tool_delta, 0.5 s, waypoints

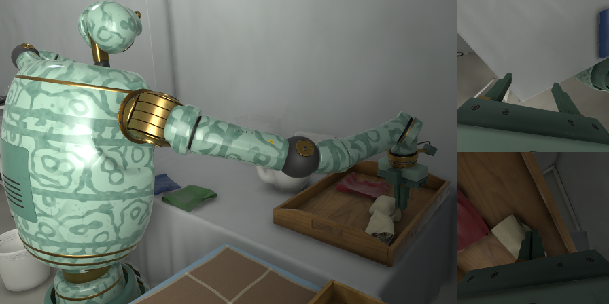R 434 451 873, 11 99 8, 52 1 -85, 2. L -442 361 1388, 1 100 0, 2 0 -100, 81. Base. Camera 495, -1 31 95, 100 5 0

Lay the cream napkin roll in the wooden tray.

R494501500500500500502
